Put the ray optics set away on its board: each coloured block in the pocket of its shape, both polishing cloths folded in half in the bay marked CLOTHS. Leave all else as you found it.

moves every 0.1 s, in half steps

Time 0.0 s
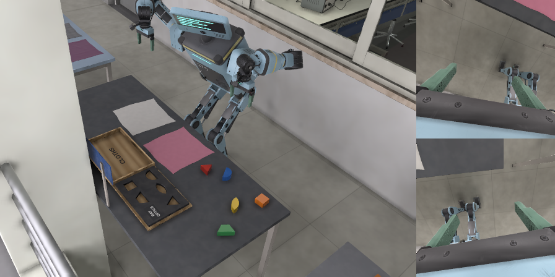C540 R422790798500600500429500570110e421745874 L560788661500600501428499569110e626746698

hold
B502501500
B506505499
B511510497
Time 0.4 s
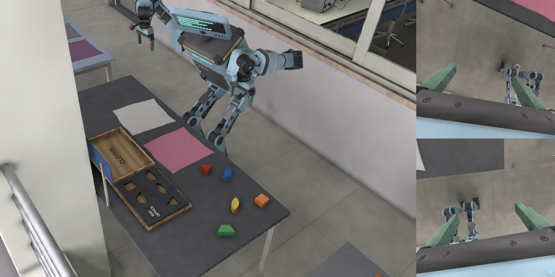C540 R422790797500600500429500570110e421745873 L559788660500600501428499569110e626746697

B517515495
B522519494
B527524493
B531527492
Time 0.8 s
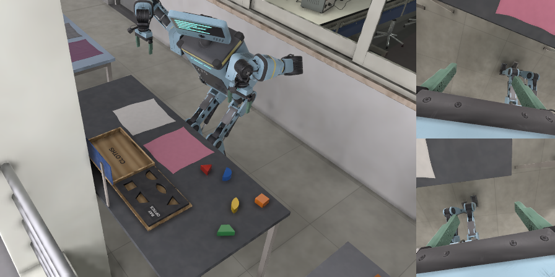C540 R421790785500600500430500571110e422745863 L555788645500600501430499571110e623746683

B534530491
B537532490
B540534489
B541536489
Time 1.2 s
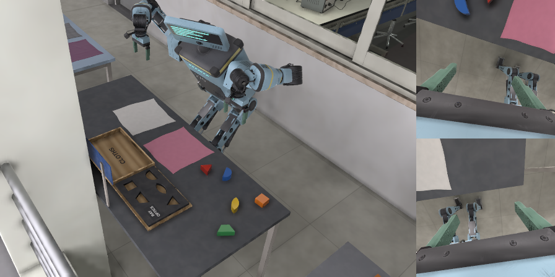C540 R419790766500600500432500574110e422745845 L549788622500600501432499573110e618746659

B542536489
B541536489
B540535489
B539534490
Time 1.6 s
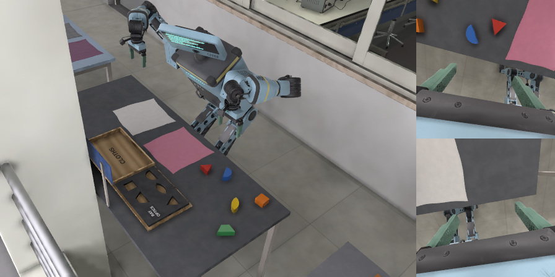C540 R417790746500600500435500576110e423745825 L542788598500600501434499575110e612746632

B537532491
B534529491
B530526492
B525522493
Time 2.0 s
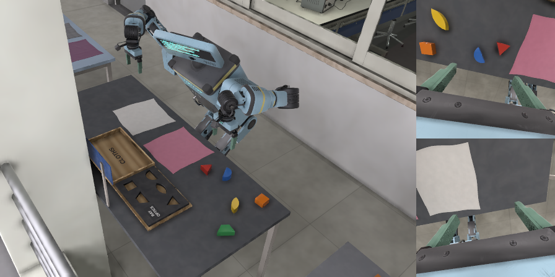C540 R414790730500600500437500578110e422745808 L535788579500600501436499577110e606746610

B520518495
B515513496
B510509497
hold
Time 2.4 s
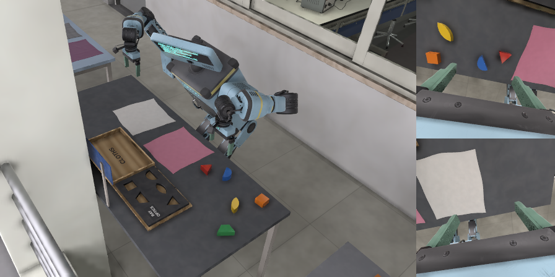C540 R413790723500600500438500578110e422745800 L532788571500600501437499578110e603746600

hold
hold
hold
hold
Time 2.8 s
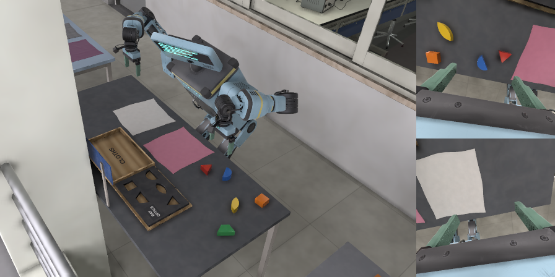C540 R413790724500600500438500578110e422745800 L532788571500600501437499578110e603746600

hold
hold
R497500504497504499500
R494502505497508499500
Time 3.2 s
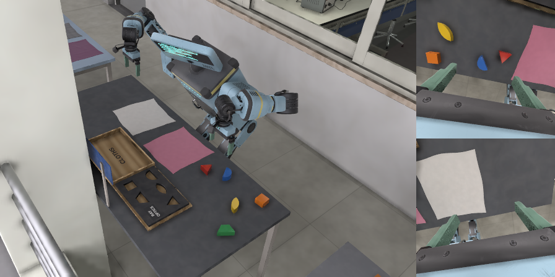C540 R413790724501600499439501579110e422745800 L532788571500600501437499578110e603746600

R490502507496514497500
R487504510494518496500
R484506514491522495500e503528525
R483508515489526494500e504532527
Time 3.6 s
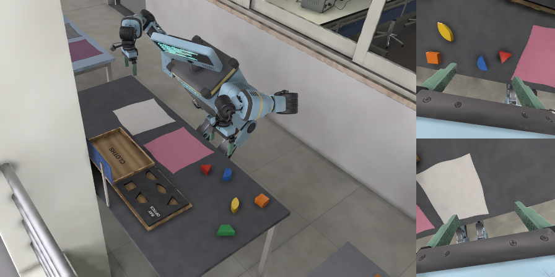C540 R410791726503600494450506586110e422750804 L532788571500600501437499578110e603746600

R481510516488530493500e502540528
R480516514489534490500e499548527
R479520512487536486500e498554525
R479522512486538484500e496564524
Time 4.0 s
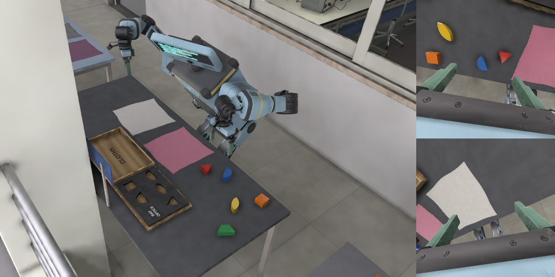C540 R405795730509598482477520595110e422760810 L532788571500600501437499578110e603746600

R479526508485538483500e494568520
R480532500486538480500e491572513
R485536492487538477500e488578508
R488538484487536473500
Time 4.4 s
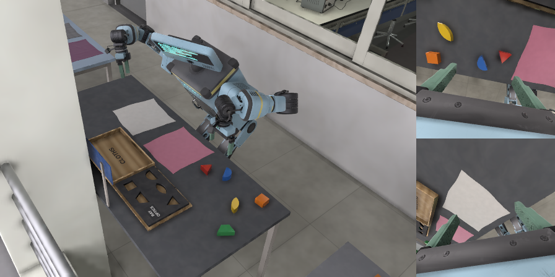C540 R402803729517593468510531595110e420777813 L532788571500600501437499578110e603746600

R492540473488534470500e479586488
R496542462492532468500e476586476
R502540448494528469500e472584464
R507538435496524469500e467582449
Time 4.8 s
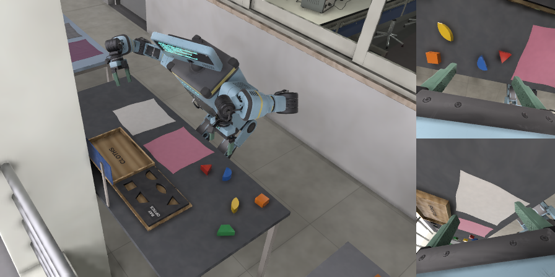C540 R401811719530585457539531587110e414796808 L532788571500600501437499578110e603745600

R515536424498522468500e464572437
R524530416503518468500
R533522410506514471500
R541516403510510473500e463540407
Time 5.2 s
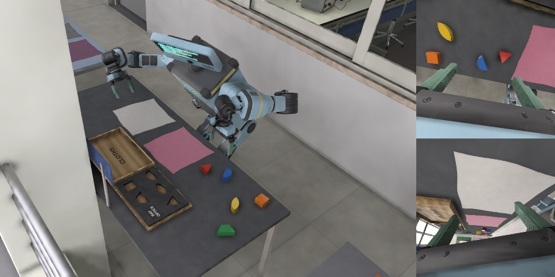C540 R407818700544578455555516582110e406811791 L532788571500600501437499578110e603746600

R550512399514506478500e464528400
R559506399517504483500e467518392
R567504402518502487500e471508387
R571500407521502492500e478496387
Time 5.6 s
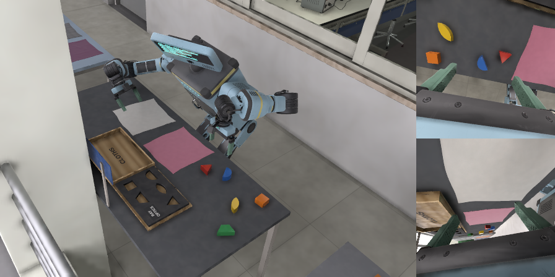C540 R421819678552578465558498582110e398815767 L532788571500600501437499578110e603746600

R576496413523502498500e482482387
R578496421524502504500e488472389
R578498430524502509500e495466394
R576500440521502512500e502458400
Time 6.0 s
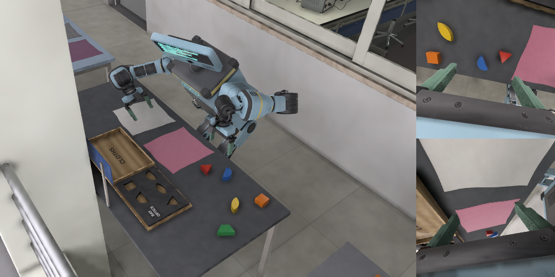C540 R438818661548585480559486579110e396809742 L532788571500600501437499578110e603746600

R573502448521504517500e507452406
R568504457520506519500e514450412
R563506464517506523500e519448418
R554510470516506524500e522448425
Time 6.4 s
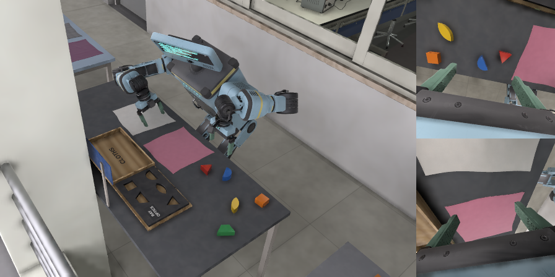C540 R453820652533594491565484575110e399798722 L532788571500600501437499578110e603745600

R548512475514508524500e523450436
R539512480511508524500e525452444
R533512485508508523500e524456453
R527512487506508522500e526462457
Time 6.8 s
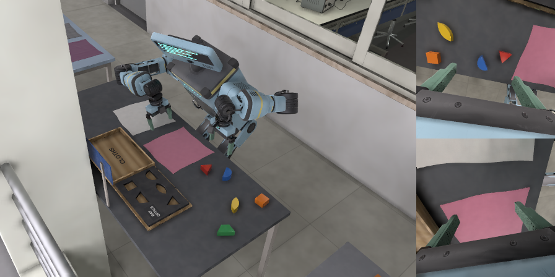C540 R461823648515599498572491569110e404787709 L532788571500600501437499578110e603746600

R522510490505506520500e523466465
R515508491504504518500e521472470
R510506493502504514500e517478479
R507506497501504511500e513484485
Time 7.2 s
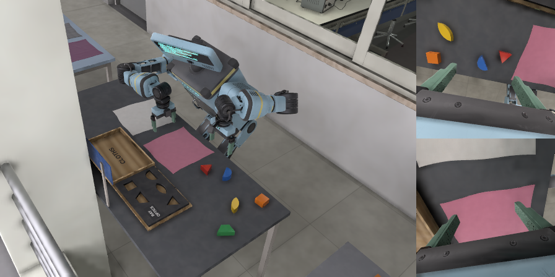C540 R464824646502600500575498566110e409781702 L532788571500600501437499578110e603746600

R505504497501502506500e507486492
R504504498502502504500
hold
hold
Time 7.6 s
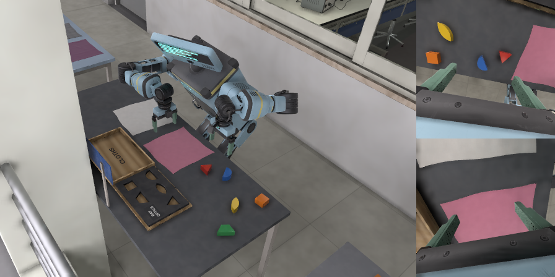C540 R465825646500600501576500565110e411779700 L532788571500600501437499578110e603746600

hold
hold
R500500500500500500487 L511522495500508500490
R500500500500500500475 L524546491500516500479
L535570486500530500500
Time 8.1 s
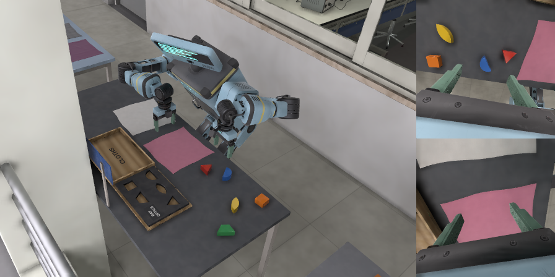C540 R465825646500600500576500565086e411779701 L536795570500600501444499583089e605751598

R500500500500500500481 L540588486500542500489e537572494
L528602498499554498500e530550503
R501500502500500500487 L510604513499562498490
L478592537499568498500
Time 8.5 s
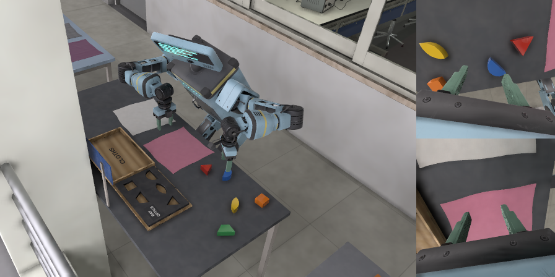C540 R465825646500600500576500565060e411779701 L540816571500600501484499599068e612763598

L449570555499570498492
L437542558500562500500
L437520554500552500500
L439510553500548500500e427640435
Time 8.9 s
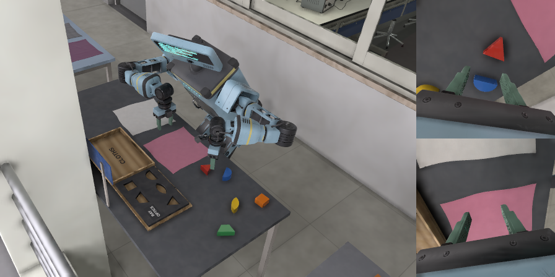C540 R465825646500600500576500565060e411779701 L527825583501600500529500596060e604779587

L433506556501550502500e402636442
L424500560500552500500e389592448
L420500564500550500500e383550458
L416498566500548500500e382522465
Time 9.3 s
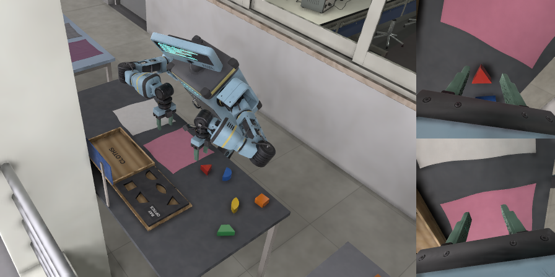C540 R465825646500600500576500565060e411779701 L511825597500600500564500577060e581800576

L428500558500538500500e398504475
L445500543500524500500e424494485
L470500525502512499500e459494493
L489500510
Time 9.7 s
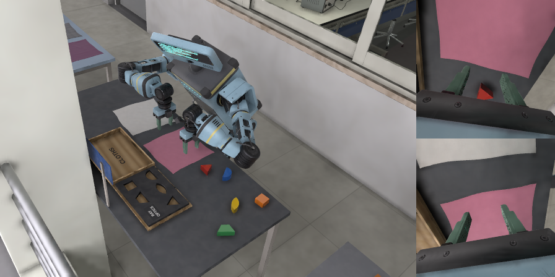C540 R465825646500600500576500565060e411779701 L501825605501600500575500566060e564800572

L499500503
L500500500501500502500
hold
hold
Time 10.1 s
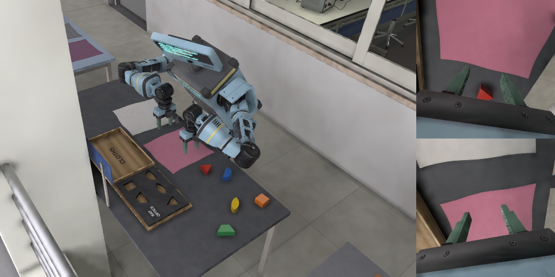C540 R465825646500600500576500565060e411779701 L501825605500600500576500565060e564800572

R499512498500496500500 L502514499500502500500
R501534497497492499500 L504534498500506500500e519496502
R502554495497492499500 L506554499500510500500e530488503
R503564496500490500500 L505564497498510501500e533492504
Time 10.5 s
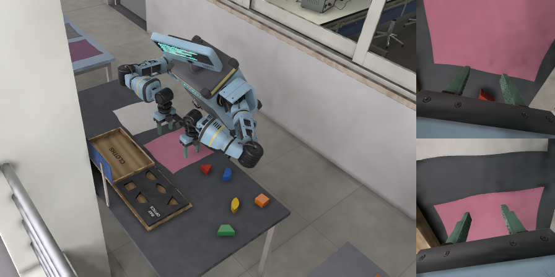C540 R465834645500600499572500569060e410783701 L502834605500600500579500562060e568800573

R503556496500492500500 L504558498500508500500e524504504
R501544497 L502544499
R500530500 L500530500
R500522500 L500522500
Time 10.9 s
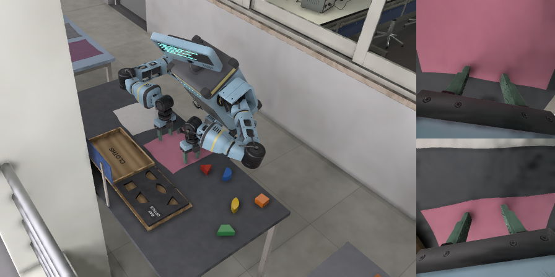C540 R465842645500600500570500571060e410789700 L502843604500600501580499560060e571801574

R500514500 L500514500
R500506500 L500506500
hold
hold
R500506500500502500490 L500506500498498501490
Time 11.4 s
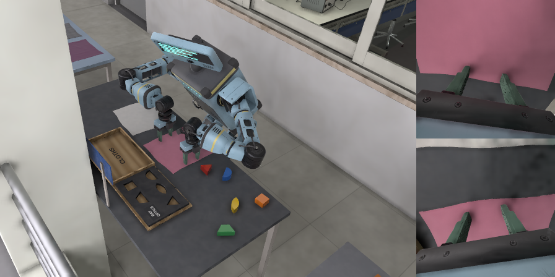C540 R465843645500600499570500571060e410789700 L502843605500600500580499560058e571801574

R500506500500502500490 L500506500498498501490
R500506500500504500490 L497506499498496501490
R499506498500504500490 L496506497500496500490
R499506498500504500490 L496506497501496502490
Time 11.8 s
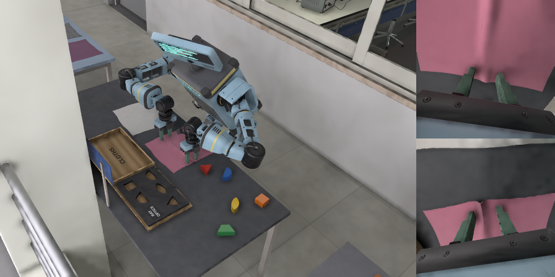C540 R466843645500600499572500570041e410789700 L502843605501600500579499561041e571802574

R497506499500504500490 L496506497499496503490
R497506499500504500490 L499506498498496501490
R497506499500504500490 L497506499500496500490
R497506499500504500490 L496506497501496502490
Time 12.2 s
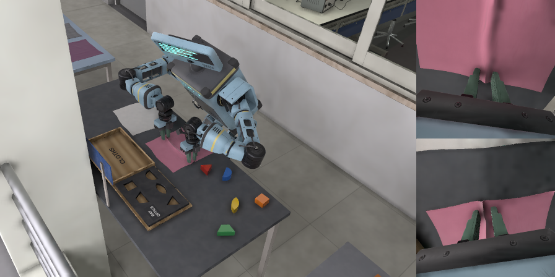C540 R466843645500600499574500567018e410789700 L502843605501600500577499564017e571802574

R497506499500504500490 L496506497501496502490
R497506499500504500491 L499506498498496501492
R497506499500502500493 L499506498498498501493
R499504498 L497504499500498500500
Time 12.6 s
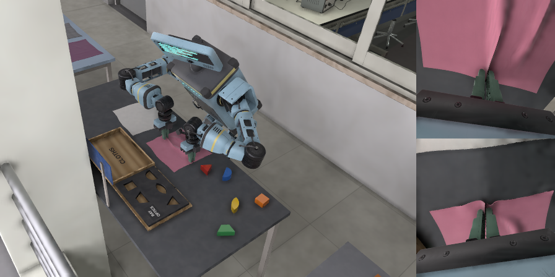C540 R465843645500600499575501566005e410789700 L502843605500600500576500565005e571802574

L496504497500498500495
hold
R501502502 L499502498
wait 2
R500486500 L496486497
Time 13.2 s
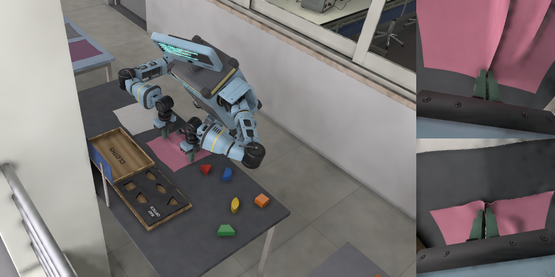C540 R465843645500600499575501566004e410789700 L502843605500600500576500565002e571802574

R496466497 L496464495
R494442496500500500495 L494442496
R493424494 L493424494e479470492
R489410492 L489410492e480446490
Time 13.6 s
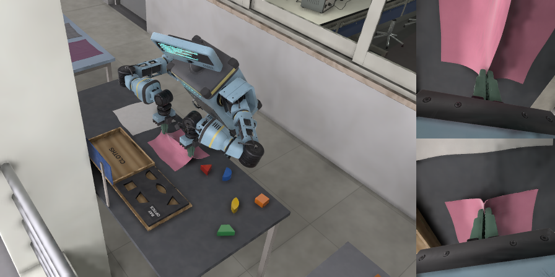C540 R464832644500600499575500566002e410783700 L501831604500600500576500565002e568797572

R484404490 L482404491e473430490
R470406488 L470406488500500500500e468428493
R457414483499500503500e502436514 L457412483499500503500e462428498
R440428475496500506500e501434522 L438428476496500506500e458426500
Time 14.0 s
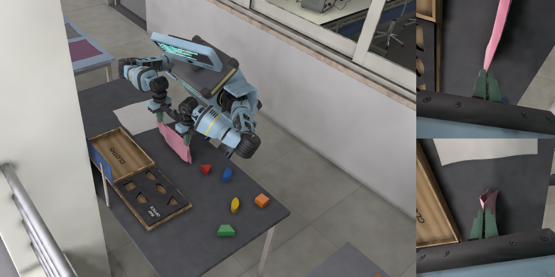C540 R458811641500600499575501566002e411771702 L494811601499600500576501566002e561782571

R425446471493500508500e497454521 L424446469493500508500e454434506
R413466470491502509500 L413466466491500509500e445458506
R408482468490502511500 L406482465490502511500e439478507
R404496465490502511500 L403496464488502512500
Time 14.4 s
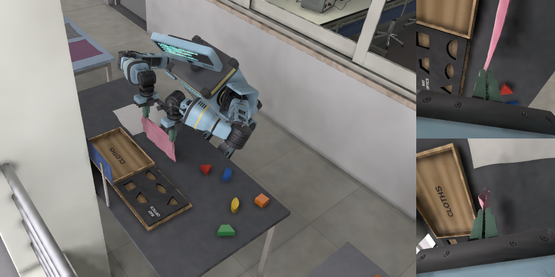C540 R440803635493600493575510565002e410765706 L476802594493600494576509565002e548772573

R406500465489502514500 L403500464489502514500
R405502467489502514500 L402504464489502514500
R405502467489502514500 L402504464487502515500
R405502467487502515500 L402504464487502515500e443496516
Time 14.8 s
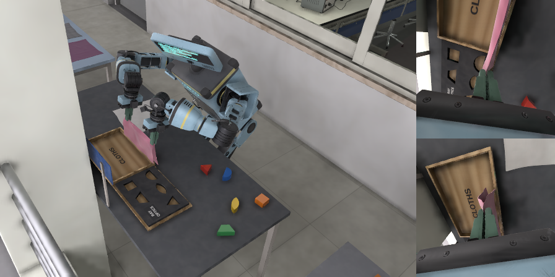C540 R419802627484598486575522563002e408766708 L454802586484598486575521563002e534771575

R406504469487502515500 L402504464487502515500
R407502466489502514500 L403502464489502514500
R405502467491502513500 L403506464489500514500
R407502466490500511500 L403504464489500514500
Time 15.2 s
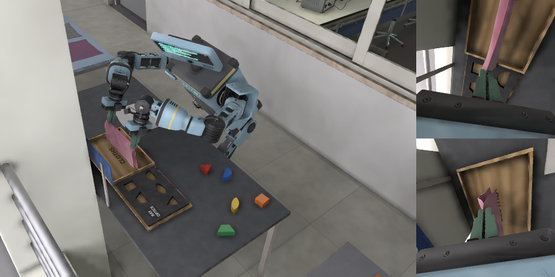C540 R398803620474594479573534560002e408767708 L433803578474594479573534560002e521771580

R409504466490500511500 L406504465490502511500
R418502470492502511500 L415506469493502508500
R431502475494502507500 L428506474494500507500
R449502480495500504500 L449504480
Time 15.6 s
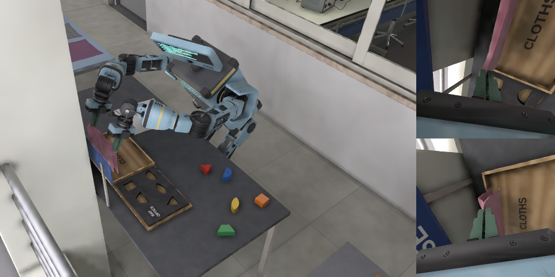C540 R380803614468591474571542557002e411769703 L414803571468591474571541557002e506772588

R465502488497500504500 L465504488497500504500
R483500492 L483504492
R496500497
hold
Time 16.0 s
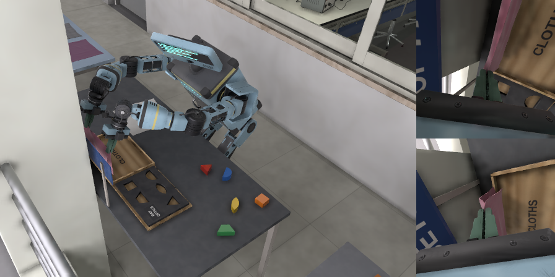C540 R375803612467590473570543557002e413769700 L409803569466590473570543557002e502772591

L500502500
hold
L500500500
R501506502 L503506501
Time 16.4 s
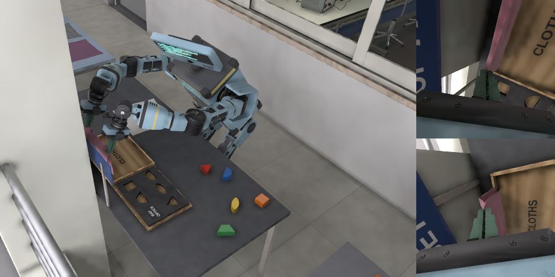C540 R375803612467590473570543557002e413769700 L409803569466590473570543557002e502772591

R504522505 L506522504
R511538508 L511538508
R518548514 L515548513
R523550520 L522550518
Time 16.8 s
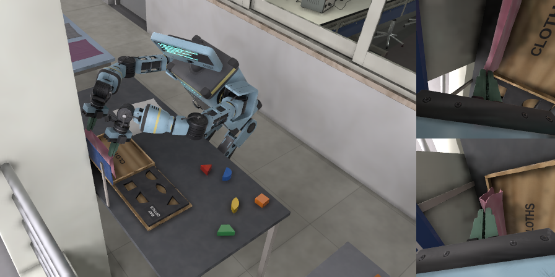C540 R377811614466590473570543557002e409773704 L411810571466590473570543557002e505776588

R529548524 L528550522
R532544527 L532546525
R535542528 L535542528498500501500e537516476
R535542528500500500500 L536542530
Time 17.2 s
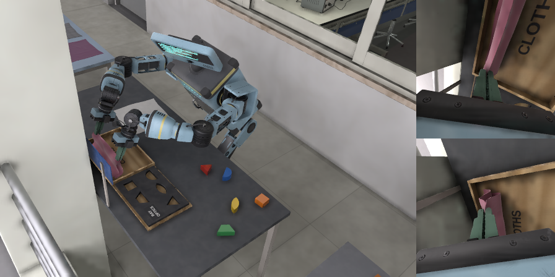C540 R384821619466590472570544557002e403777712 L418821577466590472570544557002e513781583

R535540528 L535540528
R536540530 L535540528
R536542530e488508526 L535542528
R536540530e490510520 L536540530
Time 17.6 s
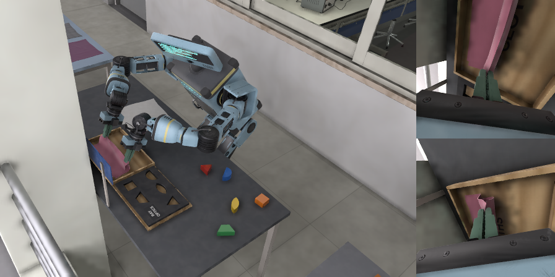C540 R392830626466590472570544557002e400780718 L426830583466590472570544556002e519786579

R537534531e491512518 L537534531
R536528530 L535530528
R529518524 L528520522
R518512516 L520512515
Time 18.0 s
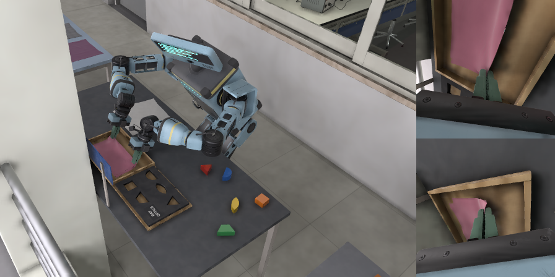C540 R400836632466590472570544557002e398783722 L434836589466590472570544557002e524789577

R510506507 L508504507
R503502501
hold
hold
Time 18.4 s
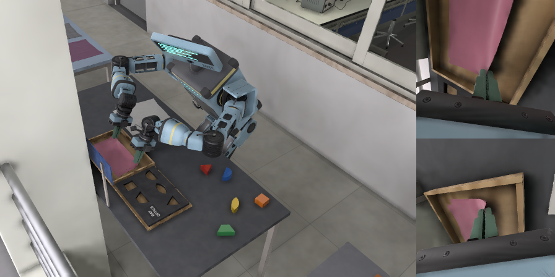C540 R401837633466590472570543557002e398783722 L435837590467590473570543557002e525789577

R500500500500500500516 L500500500500500500516
hold
hold
hold
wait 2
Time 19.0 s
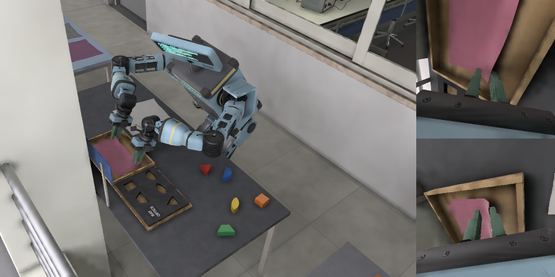C540 R401837633466590472570543557018e398783722 L435837590467590473570543557018e525789577

R508494507 L508494507
R518486514 L518486514
R528474522 L525476521
R536464530 L532466527e519478493
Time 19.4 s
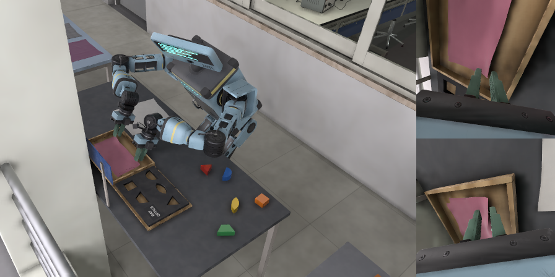C540 R404834636466590472570544557018e397781724 L438834593467590472570543557018e526788576

R543446544502500499500 L541450540502500499500e517468494
R546436560503500496504 L544438557504502498504e508464498
R532458587507502492500 L530456583507502492500
R513482607511504486512 L510480606509502487510
